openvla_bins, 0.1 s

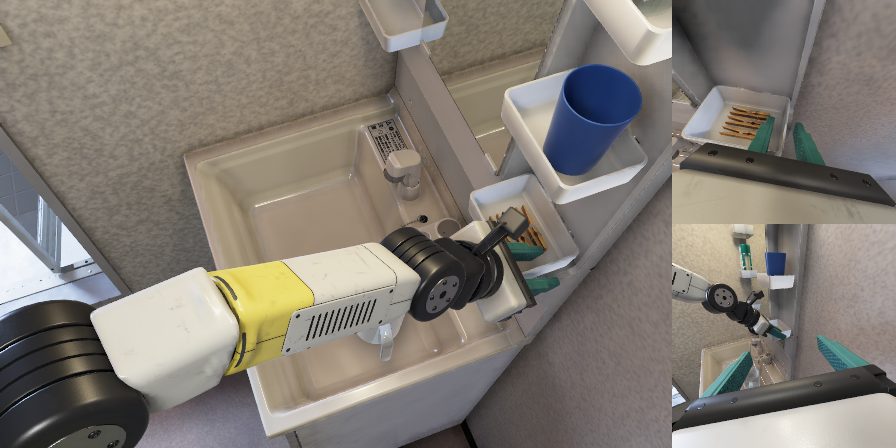R 224 246 580, 18 -70 69, 96 -2 -27, 110. L 264 59 836, 70 3 71, 34 86 -37, 34. Camera 1915, -1 -47 -88

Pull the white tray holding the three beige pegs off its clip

128 128 128 128 128 128 255 128 128 128 128 128 128 0
